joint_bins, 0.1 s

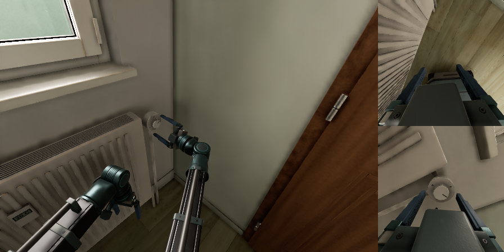R joints 1 120 131 90 -60 -150, 828 16 750, 53 85 0, 43 -27 86, 80. L joints -12 50 50 0 -90 12, 541 69 511, 0 0 -100, 0 -100 0, 80. Torso joints 260. Camera 251 -192 1207, 79 10 -60, 17 -98 5

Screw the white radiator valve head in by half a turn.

132 125 125 128 124 128 255 128 128 128 128 128 128 255 128
